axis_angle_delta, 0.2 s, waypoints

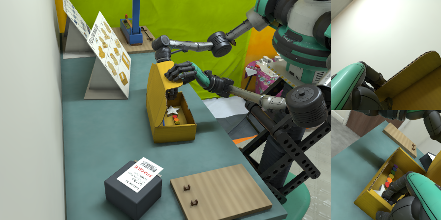R 518 -116 57, -1 7 -100, -1 100 7, 9, tips 16 32 125, 22 57 125, 4 55 125, -13 54 122, -27 53 109. L 571 8 211, 97 -2 -24, -24 0 -97, 6, tips 13 -39 122, 22 -59 127, 4 -60 124, -14 -60 123, -30 -61 110. Base. Camera 866 865 689, -26 -79 -56, -96 29 4

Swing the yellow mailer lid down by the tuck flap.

right position: 0.1 0.0 -0.1; rotation: 0.13 0.98 -0.15 0.1; gripper: 3.1; thumb: -0.1 -0.8 -0.1; index: 0.0 1.2 0.0; middle: 0.0 1.4 0.0; ring: 0.0 1.4 0.0; little: 0.0 1.8 0.0
left position: 0.2 0.0 -0.5; rotation: 0.22 0.91 0.36 1.0; gripper: 3.3; thumb: 0.1 1.3 0.2; index: -0.1 -1.4 -0.2; middle: 0.0 -1.5 0.1; ring: 0.1 -1.2 -0.2; little: 0.1 -1.2 0.0
base: 0.0 0.0 0.0
